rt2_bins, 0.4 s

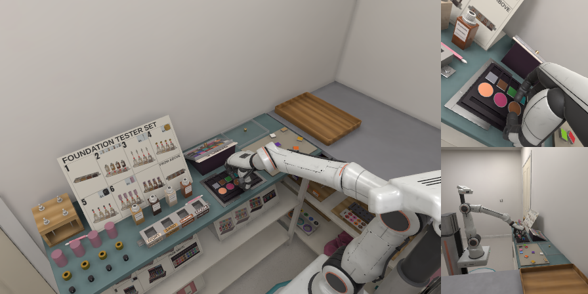R 565 24 13, 5 -5 -100, 100 -1 5, 14, tips 24 42 155, 25 91 156, 9 64 88, -14 60 80, -31 60 72. Base. Camera -45 585 930, 60 -46 -66, -61 -79 0

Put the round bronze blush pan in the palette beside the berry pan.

0 128 128 128 128 128 128 221 128 124 129 128 132 129 128 128 129 128 127 129 128 128 129 128 128 128
